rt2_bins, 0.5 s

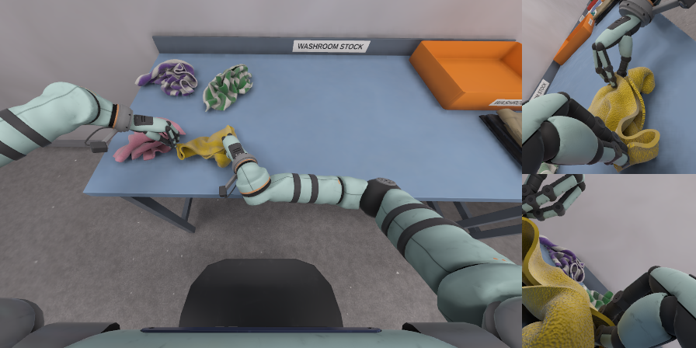R 517 104 843, 61 28 -74, 67 31 67, 0, tips 12 31 105, 19 43 106, 3 39 105. L 503 261 867, 4 -14 -99, -33 93 -14, 0, tips 13 -34 106, 18 -41 105, 4 -42 105. Base. Head 0 49. Camera 178 2 1274, 48 0 -87, 0 -100 0

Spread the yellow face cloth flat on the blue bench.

0 127 124 138 125 135 128 255 128 128 128 128 128 128 128 128 128 128 128 128 128 128 128 255 128 128 128 128 128 128 128 128 128 128 128 128 128 128
